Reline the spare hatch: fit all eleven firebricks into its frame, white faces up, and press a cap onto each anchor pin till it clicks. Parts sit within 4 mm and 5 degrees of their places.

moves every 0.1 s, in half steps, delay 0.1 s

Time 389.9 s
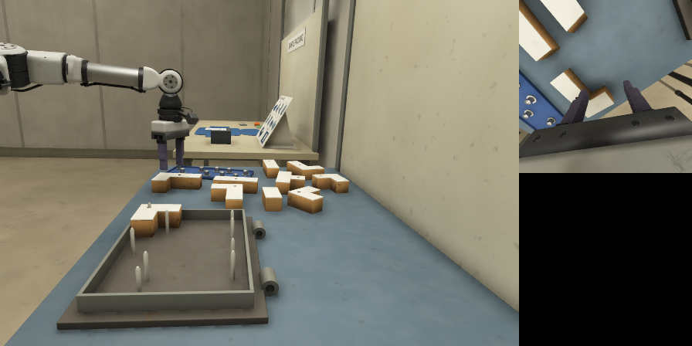C515 R440557485500600499471499404063e359494447

R489508586502456501500
R494508565502468501500
R496506544502478501500
R499504522
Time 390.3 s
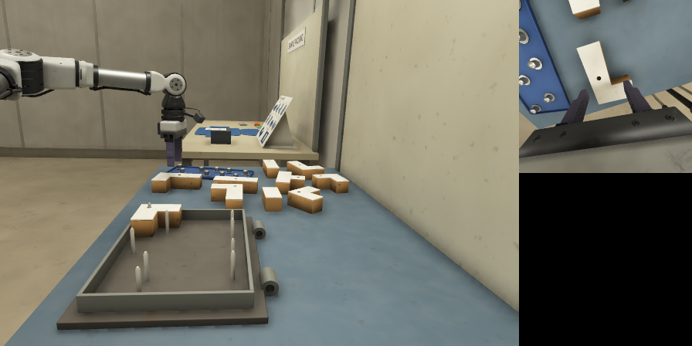C515 R438558501500600499498499400063e365497449

hold
R500500500501500498500
hold
hold
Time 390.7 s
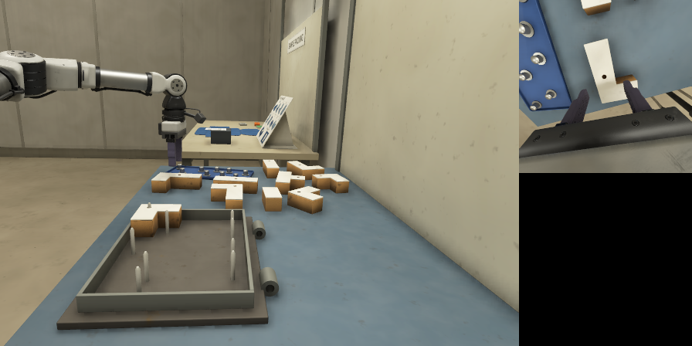C515 R438558501500600500498500400063e365497449

hold
R503516499
R503530499
R503540499
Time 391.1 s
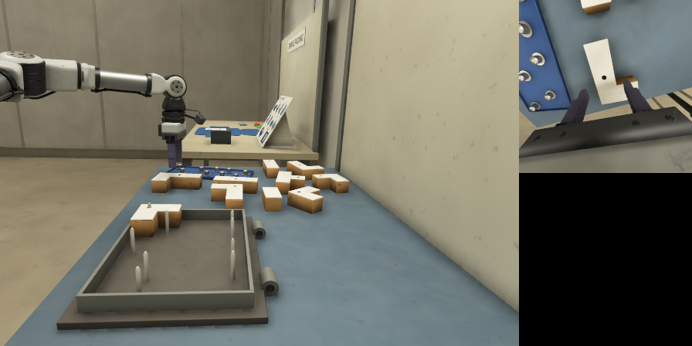C515 R439562501500600500498500400063e365498449

R503542499
R501538498
R500528500500500500460
R500518500500500500460
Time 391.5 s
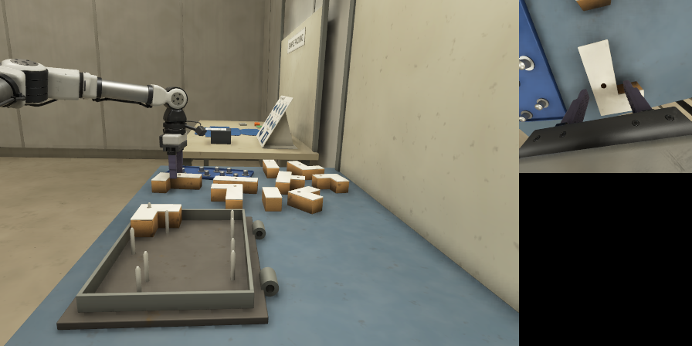C515 R439569501500600500498500400063e365502450

R500510500500500500460
R500504500
R500502500500500500460
R500500500500500500490
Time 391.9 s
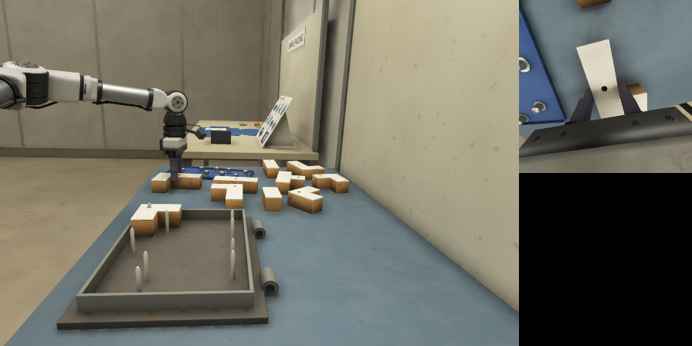C515 R439570501500600500498500400043e365503450

R500500500500500500490
R500500500500500500490
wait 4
R500478500
R500452500
R500422500500498500500
R500406491500496500500
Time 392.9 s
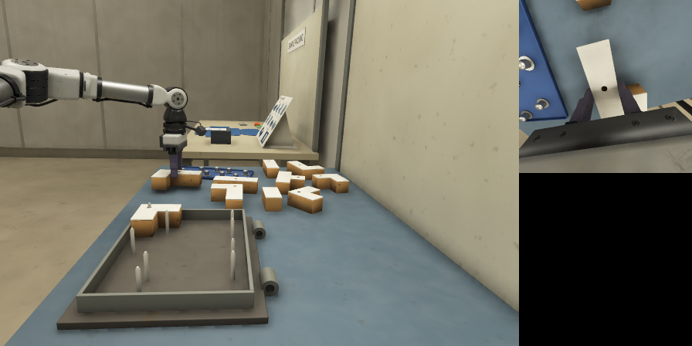C515 R439562501500600500498500400043e365498449

R503416458500482500500
R505440421500468500500
R508468395500456500500e457472483
R508484381500452500500e456498489
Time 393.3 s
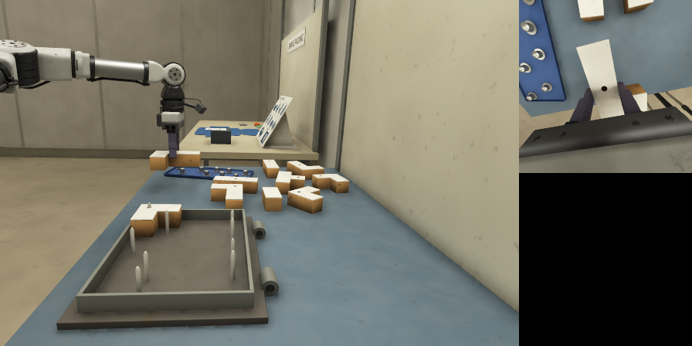C515 R440549489500600501514501401043e359489445

R509494375498450499500e461506492
R509496372497448501500e471508495
R509496372497448501500e479506497
R508498374498448499500
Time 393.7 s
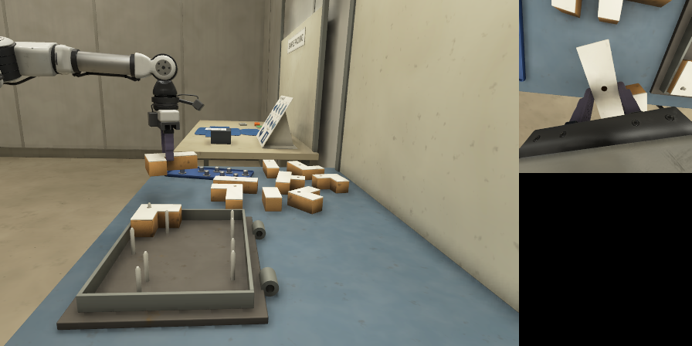C515 R441548463500600501549501413043e352490444

R508500374498448499500e495500497
R509500372498448499500e502502501
R510502373498450499500e513502505
R509502372497450501500e525502509
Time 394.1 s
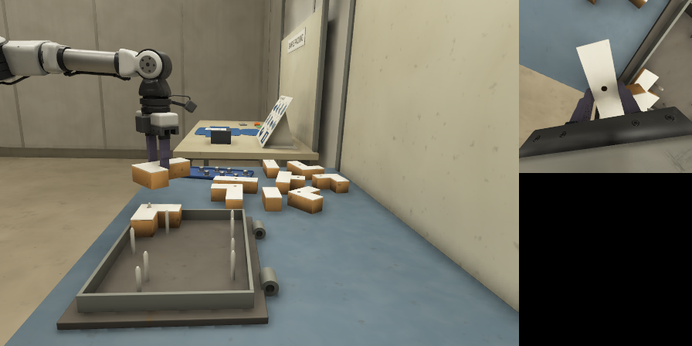C515 R442548434500600501581501441043e352489444

R509504372497448501500e535494508
R509504372498448499500e549502511
R510506373498450499500e558498511
R509508375498450499500e572506515
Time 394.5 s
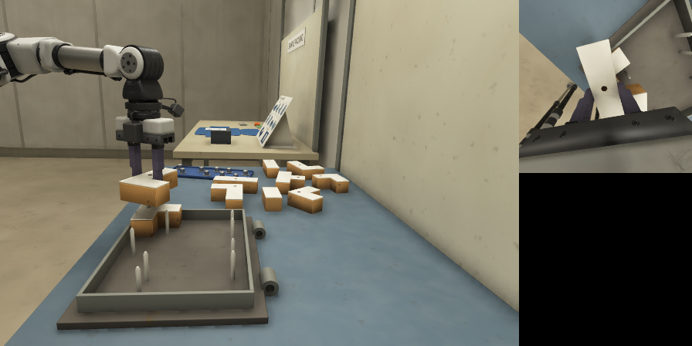C515 R444550411500600501596500470043e362489446

R507506387497454501500e576498507
R506506403497462501500e572500506
R505504429498472499500e561510506
R504502452498482499500e544510504
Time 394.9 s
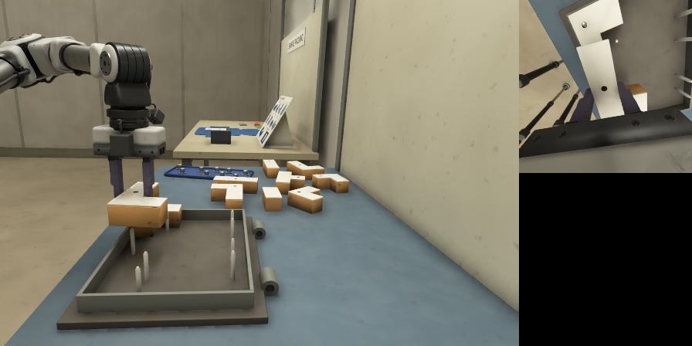C515 R445551389500600500600500501043e377489447

R502500476498490499500e521502500
hold
hold
hold
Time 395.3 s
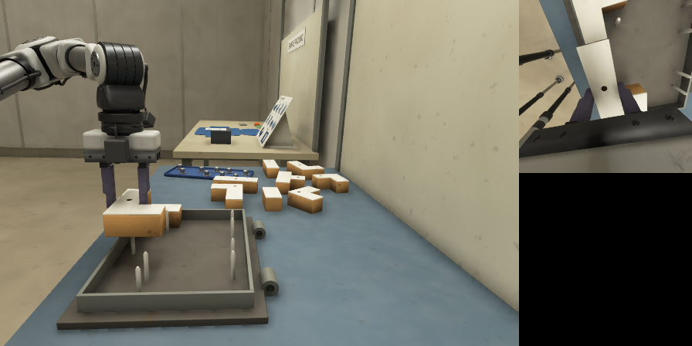C515 R445552384500600500600500507043e380489447

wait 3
R500500500
R500504500
R502508501
R502508501
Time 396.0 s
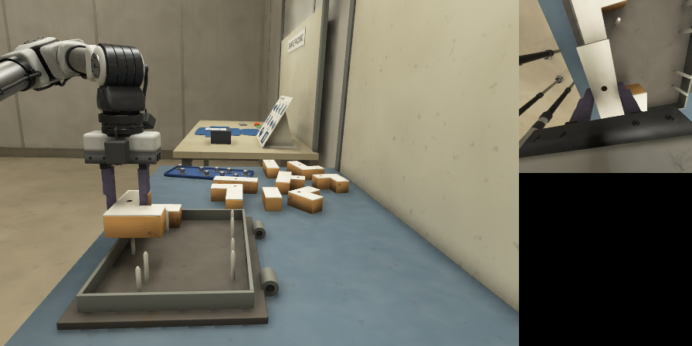C515 R445553384500600500600500507043e380490447

R500508500
R500510500
R500510500
R500508500
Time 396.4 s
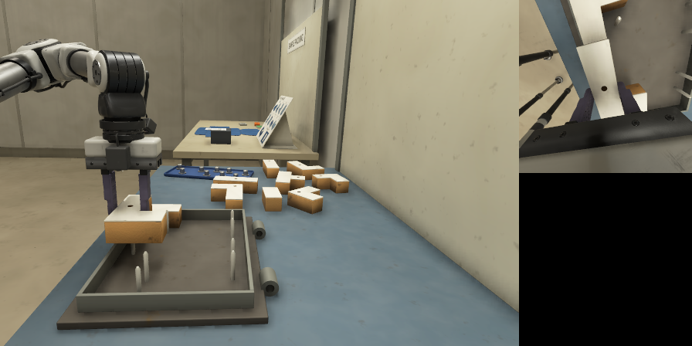C515 R445555385500600500600500507043e380491447

R500508500
R500508500
R500508500
R500508500
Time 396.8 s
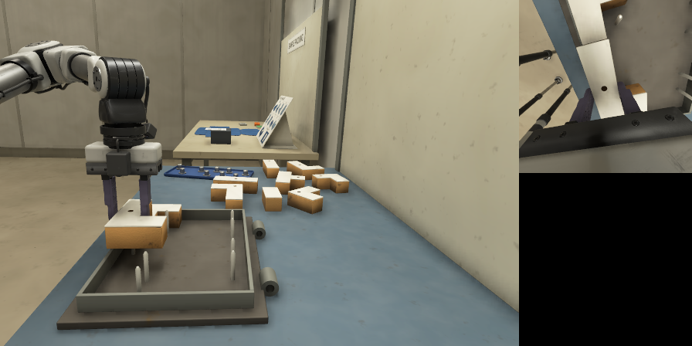C515 R445558385500600500600500507043e381491448

R500508500
R500510500
R500510500
R500508500
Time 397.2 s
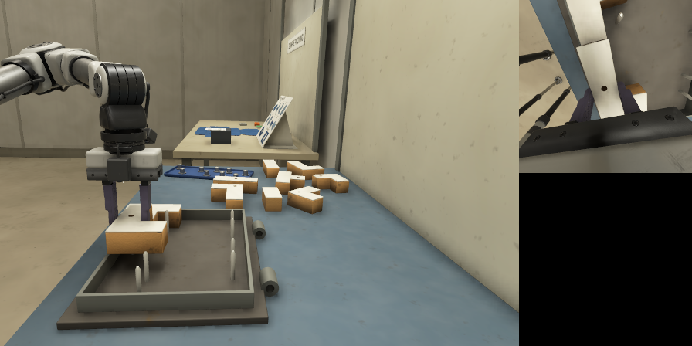C515 R445560385500600500600500507043e381492448

R500508500
R498508499
R498508499
R500508500
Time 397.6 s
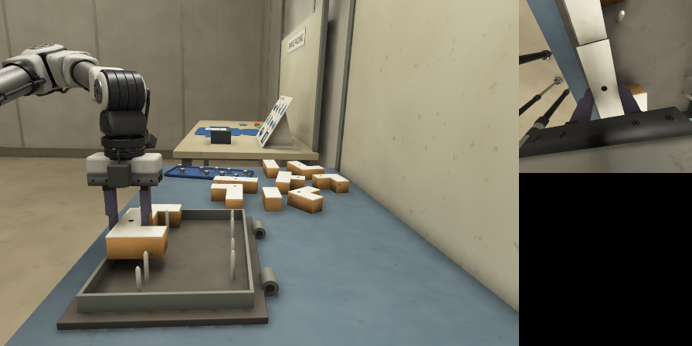C515 R445562384500600500600500507043e381493448

R500508500
R500510500
R500510500
R500508500
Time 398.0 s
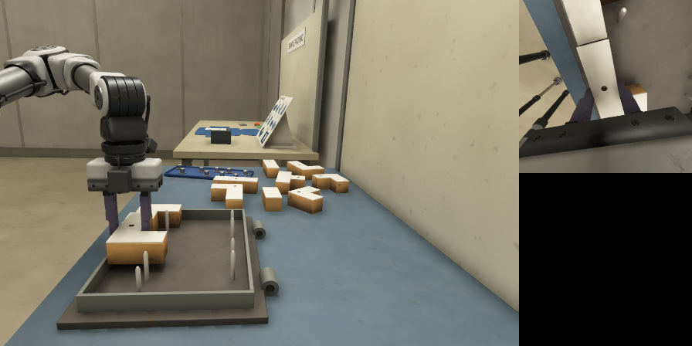C515 R445565385500600500600500507043e382494448

R500508500
R500508500
R500508500
R500508500
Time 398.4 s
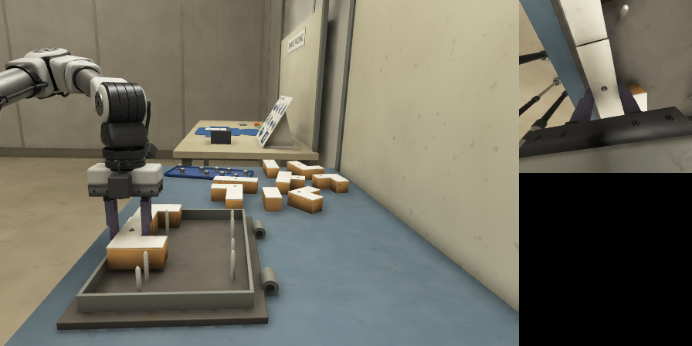C515 R445567385500600500600500507043e382495448

R500508500500500500510
R500504500500500500507
hold
hold
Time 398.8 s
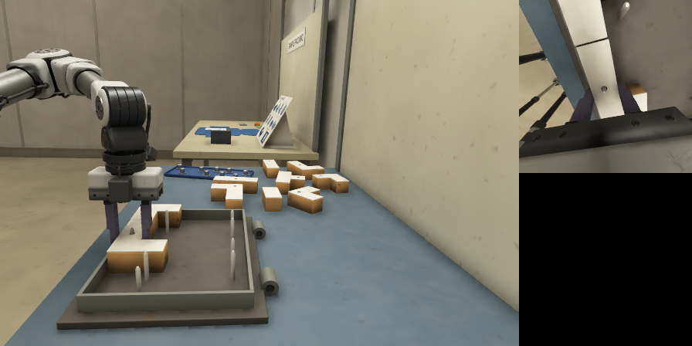C515 R445568385500600500600500507052e383495448

hold
hold
hold
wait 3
R500478500
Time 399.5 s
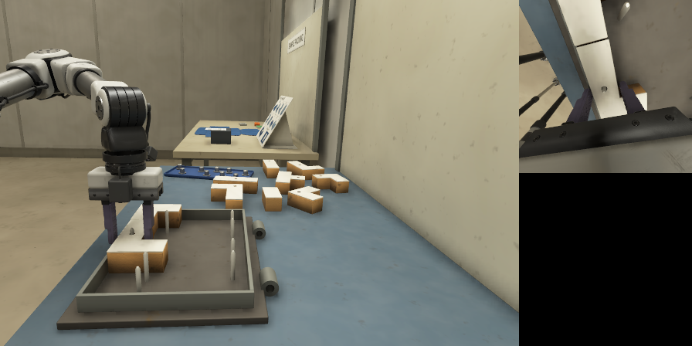C515 R445568385500600500600500507050e383495449

R504454505
R524448531e486488497
R547456560500500500513e491500500
R568472581e504508502
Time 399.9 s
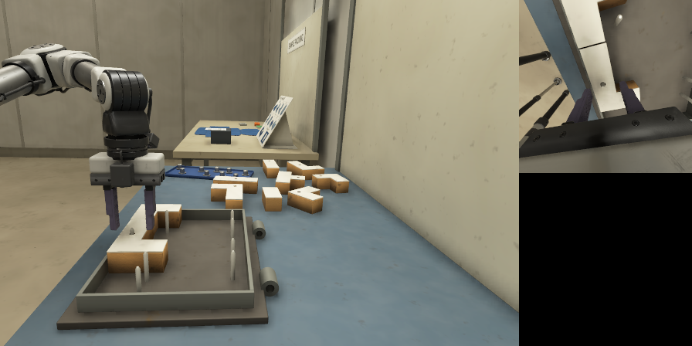C515 R449559389500600500600500507050e380493448

R575484592e515510501
R578492598502498501500e524512502
R580496599
R580498599
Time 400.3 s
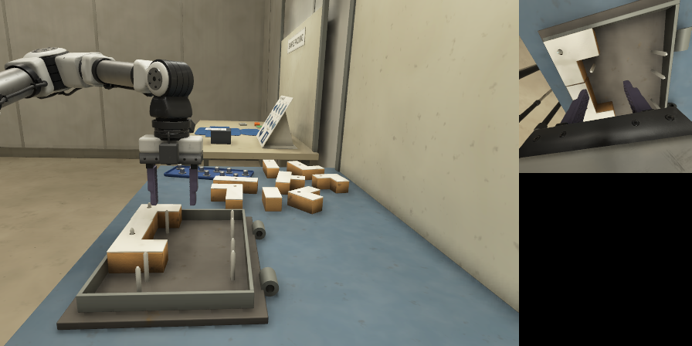C515 R467556410499600499600501508063e385495448

R580498599
R581500597
R581504597
R583506598
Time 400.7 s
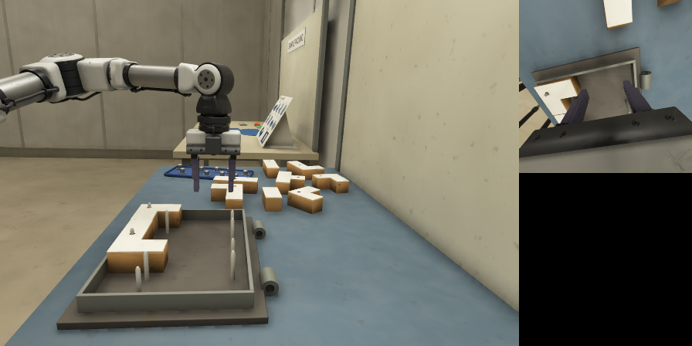C515 R482555428499600499600501508063e395498448

R582508600
R580508599503500499500
R578510595
R572510585
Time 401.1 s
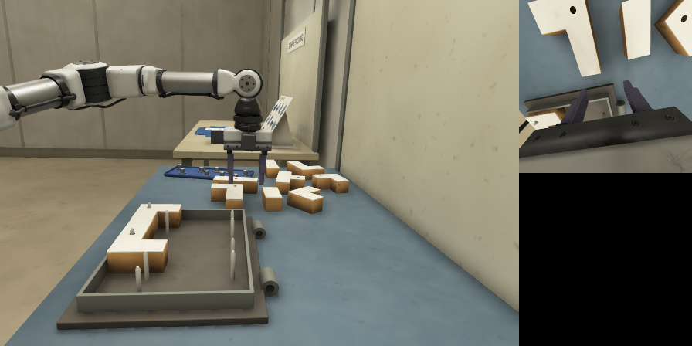C515 R501556451499600499600501508063e411502443

R561512575
R547510556
R532506538
R517502519
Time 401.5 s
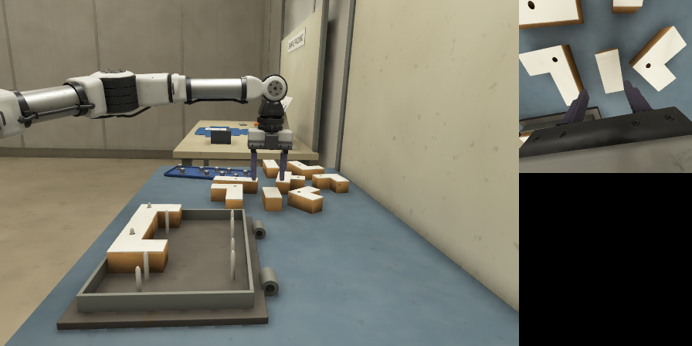C515 R511558463500600499600500508063e425506437

hold
R502500501
hold
hold
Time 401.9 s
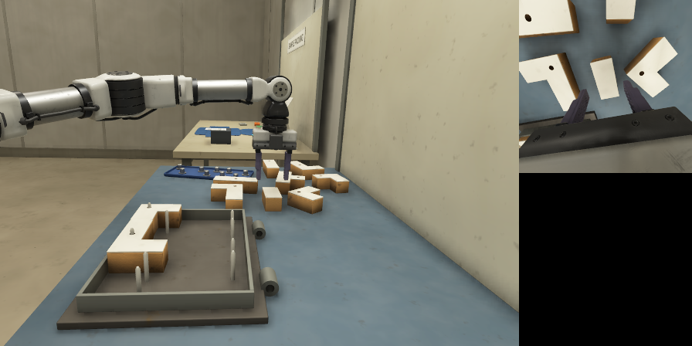C515 R512558464500600500600500508063e426506436

hold
R502516501
R502532501
R503542499
R500540500
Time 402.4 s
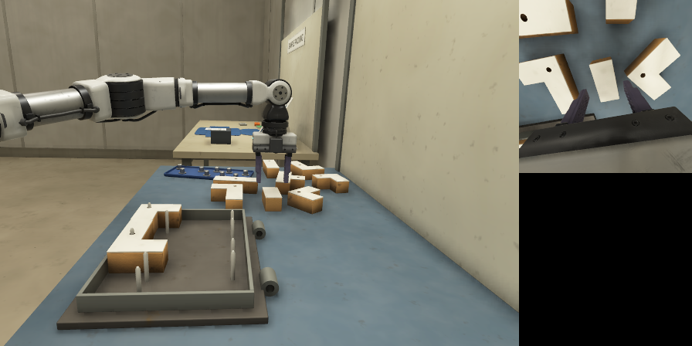C515 R512563464500600500600500508063e426509436

R500536500
R500530500502498501460
R500518500502500501460
R500510500500500500460
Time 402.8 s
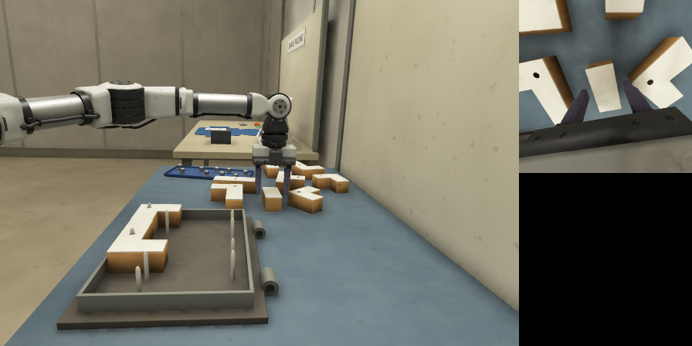C515 R512570464500600500600500509063e426511437

hold
R500502500500500500460
R500500500500500500490
R500500500500500500490
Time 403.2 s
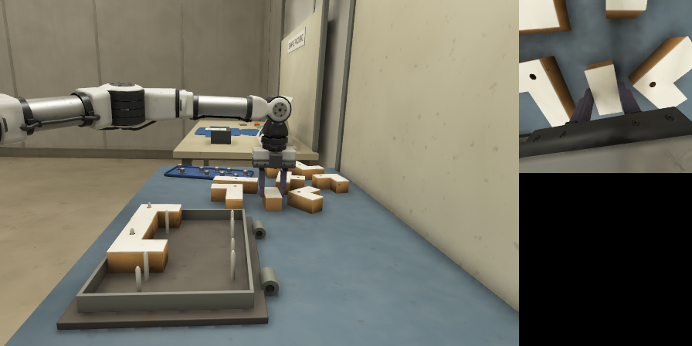C515 R512570464500600500600500509043e426512437

R500500500500500500490
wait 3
R500476500
R500450500
R500420500
R496406495500504500500
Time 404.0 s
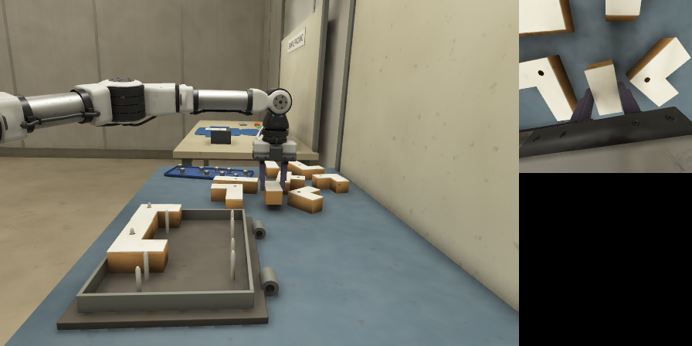C515 R512559464500600500600500508043e426507436

R477420476500526500500
R454450454500550500500
R441478442498564499500
R437490436497570501500
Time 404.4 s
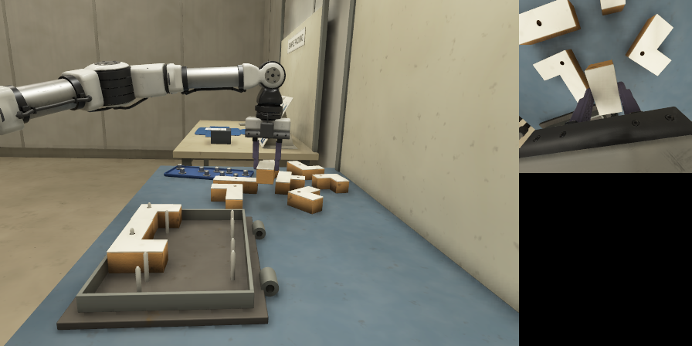C515 R504549456501600501598500478043e415500441

R436500433497572501500e426500530
R435502432499572502500e431506526
R435504432499572502500
R436504433497572501500
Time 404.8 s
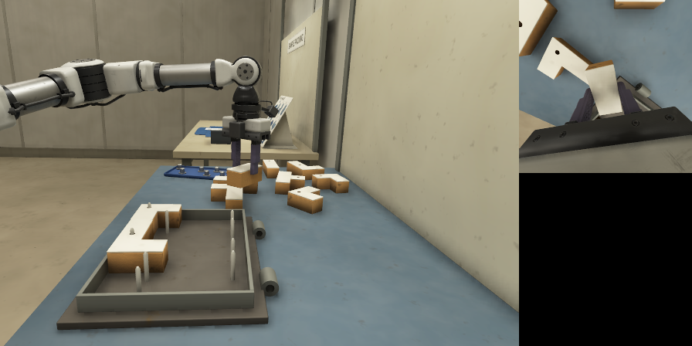C515 R490550442500600501574501432043e400500447

R436506433497572501500
R436506433497570501500
R441506438499566502500
R448506446500560500500
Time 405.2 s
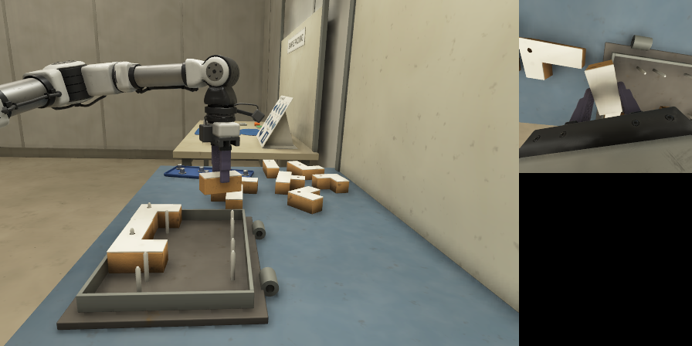C515 R477551429500600501532501405043e389501449

R459506459498546499500
R473504471497530501500
R486502483499516502500
hold
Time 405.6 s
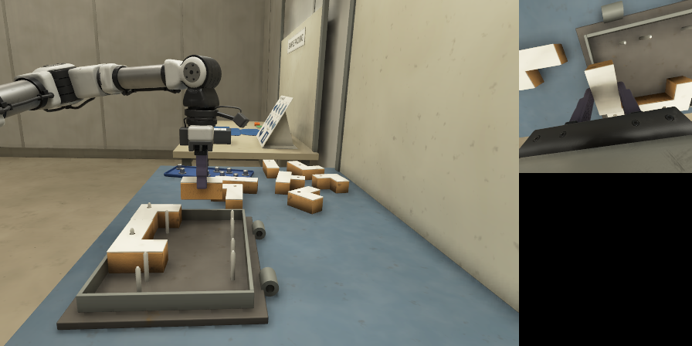C515 R471552423500600500508500400043e385502450

hold
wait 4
R500502500
R500504500
R501506498
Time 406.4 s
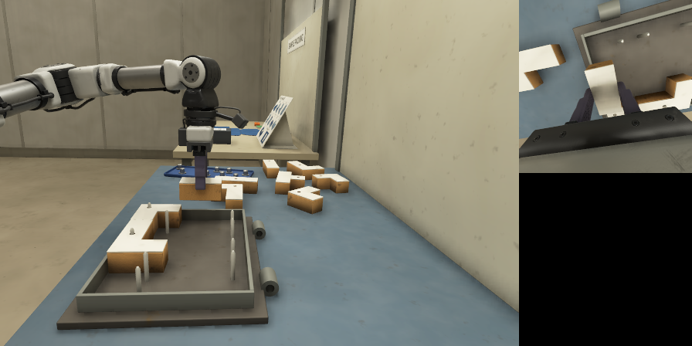C515 R471552423500600500507500400043e385503450

R501508498
R501508498
R500510500
R500510500
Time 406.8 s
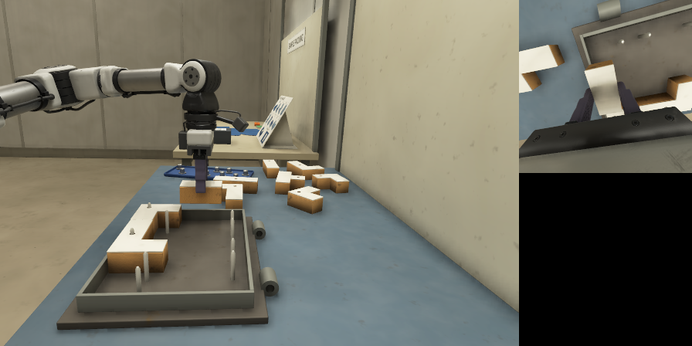C515 R471554422500600500507500400043e385504450

R500510500
R500508500
R500510500
R500510500
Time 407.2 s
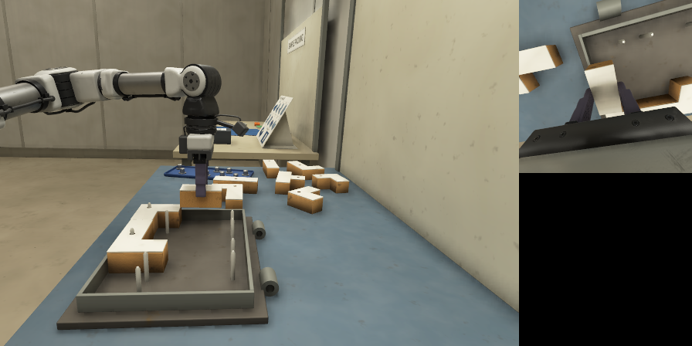C515 R471556422500600500507500400043e385505450

R500510500
R500510500
R500510500
R500508500
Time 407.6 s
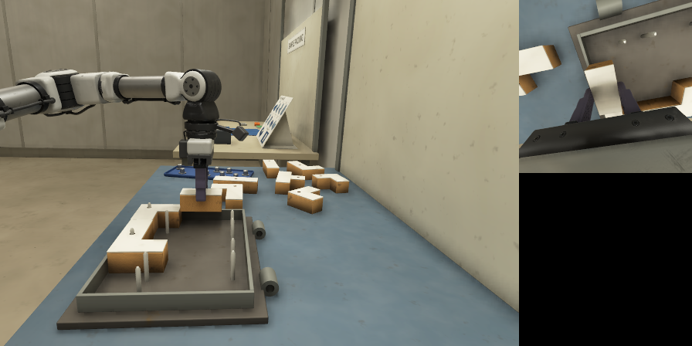C515 R471559422500600500507500400043e385506451

R500508500
R500510500
R500510500
R500510500
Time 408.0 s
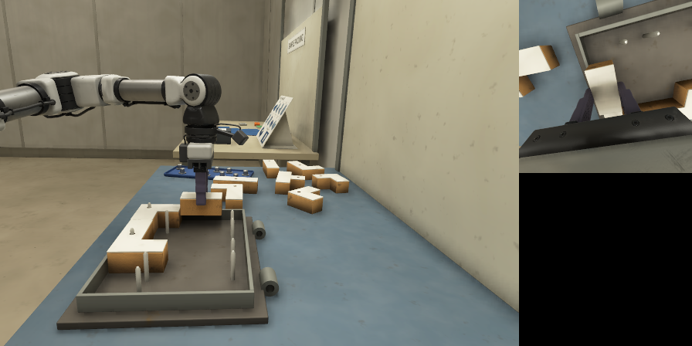C515 R471561422500600500507500400043e385507451

R500510500
R500510500
R500510500
R500510500
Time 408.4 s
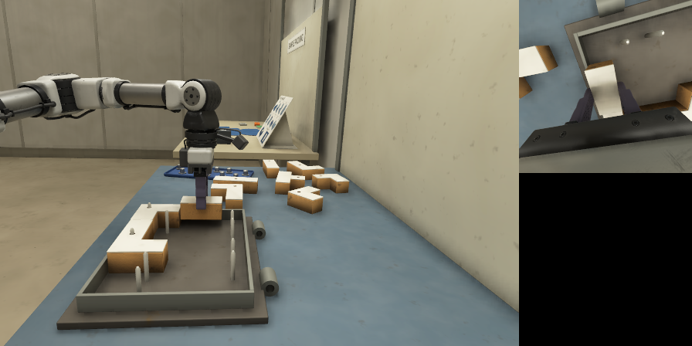C515 R471564423500600500507500400043e385508451

R498508499
R498508499
R500510500
R500510500
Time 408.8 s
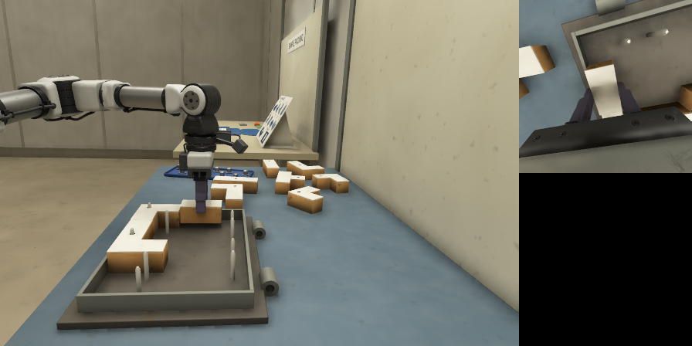C515 R471566422500600500507500400043e385509451

R500510500
R500508500500498500510
R500504500500498500507
hold
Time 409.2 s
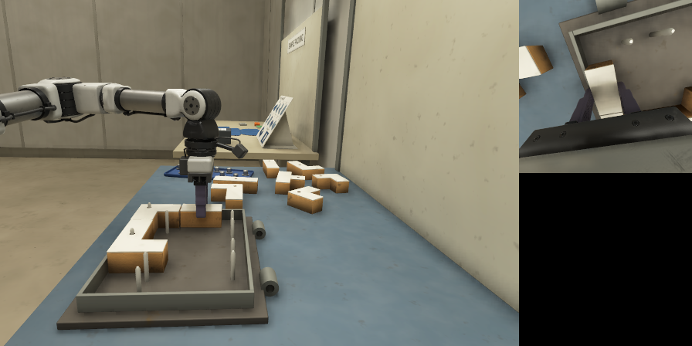C515 R471568422500600500508500400044e385510451

hold
hold
hold
hold
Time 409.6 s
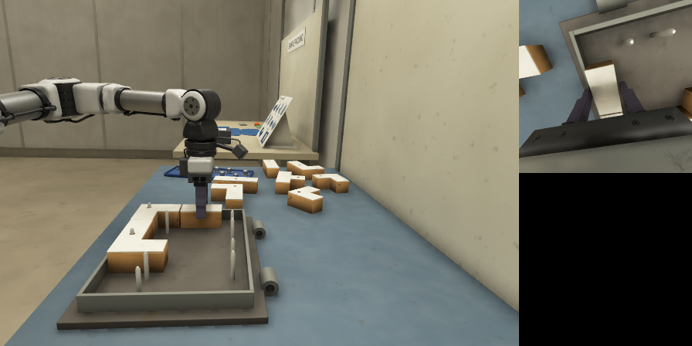C515 R471568422500600500508500400050e385510451

hold
R500478500
R502456505
R508448536500502500500
R514456569500504500513e496494500
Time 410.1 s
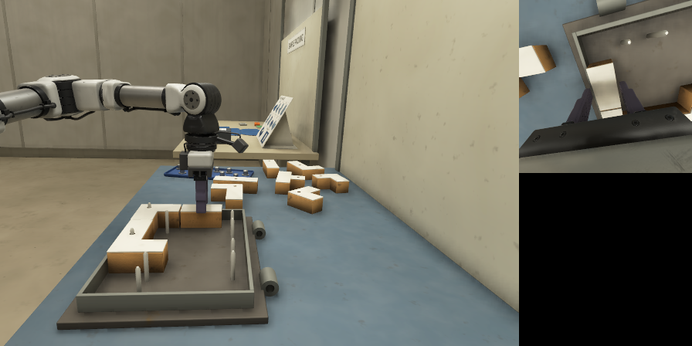C515 R472561425500600500508500400050e385506451

R518472599500506500500e500502500
R521486615500508500500
R523494620500508500500
R523498620500506500500
